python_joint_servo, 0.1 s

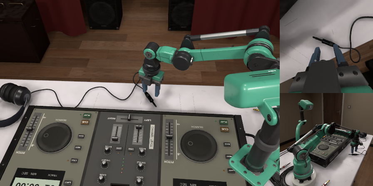R joints -24 61 112 0 89 -88, 424 191 946, 2 0 -100, 93 37 2, 36. Camera -47 611 1614, 54 -42 -73, -65 -76 -4
arm.servo_j([-0.426, 1.073, 1.952, -0.009, 1.551, -1.527])
arm.gripper.move(0.036)

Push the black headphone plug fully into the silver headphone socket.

arm.servo_j([-0.405, 1.145, 1.890, 0.043, 1.604, -2.042])
